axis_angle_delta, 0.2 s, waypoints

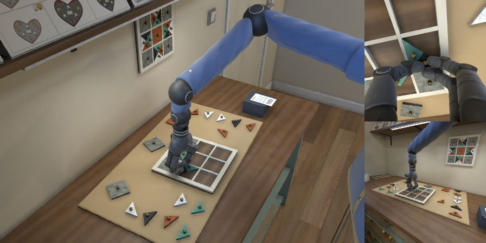R 755 -211 32, 0 2 -100, 43 90 1, 0, tips 0 -14 159, 15 13 161, -15 3 157. Base. Camera 444 764 1004, 24 -77 -58, -96 -29 -1

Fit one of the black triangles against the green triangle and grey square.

position: 0.0 0.0 0.4; rotation: 0.70 -0.71 0.07 0.1; gripper: 0.1; thumb: 0.0 -0.1 0.0; index: 0.0 0.2 0.0; middle: 0.0 0.1 0.0
base: 0.0 0.0 0.0
